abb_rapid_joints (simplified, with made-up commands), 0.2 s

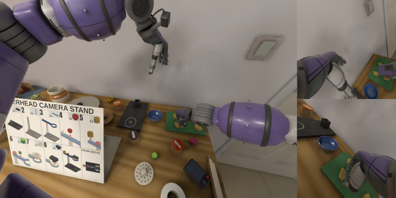R joints 113 29 -111 97 46 -44 64, 554 -17 829, 0 0 -100, 88 47 0, 0, tips 17 38 107, 18 57 108, 7 43 74, -10 40 66. L joints 141 44 -92 98 84 -73 42, 575 129 1135, 0 0 -100, -97 26 0, 96, tips 15 12 123, 21 -106 124, 4 -106 125, -13 -107 122. Torso joints 410. Base. Head 20 40. Camera 174 29 1300, 72 26 -64, 34 -94 0
T_ROB_R: MoveAbsJ [113.3,28.9,-111.4,97.5,46.4,-44.3,64.3], v10, fine, tool0;
T_ROB_R: g_MoveTo 0.0;
T_ROB_R: Set_thumb [17.5,37.5,106.7];
T_ROB_R: Set_index [18.5,56.9,107.7];
T_ROB_R: Set_middle [6.5,43.3,73.6];
T_ROB_R: Set_ring [-9.8,40.3,65.8];
T_ROB_L: MoveAbsJ [140.8,43.6,-92.4,97.9,84.1,-72.8,42.1], v10, fine, tool0;
T_ROB_L: g_MoveTo 96.0;
T_ROB_L: Set_thumb [15.1,12.0,123.1];
T_ROB_L: Set_index [21.1,-105.7,124.2];
T_ROB_L: Set_middle [4.0,-106.2,125.3];
T_ROB_L: Set_ring [-12.5,-106.9,121.6];
Set_torso [410.0];
Set_base [0.0,0.0,0.0];
Set_head [20.0,40.1];

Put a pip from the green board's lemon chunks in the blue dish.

T_ROB_R: MoveAbsJ [112.7,28.8,-111.4,97.1,45.8,-44.1,64.4], v30, fine, tool0;
T_ROB_R: Set_thumb [17.4,37.6,106.7];
T_ROB_R: Set_index [18.1,56.7,107.6];
T_ROB_R: Set_middle [6.4,43.0,73.3];
T_ROB_R: Set_ring [-9.8,40.2,65.2];
Set_base [0.0,-0.1,0.0];
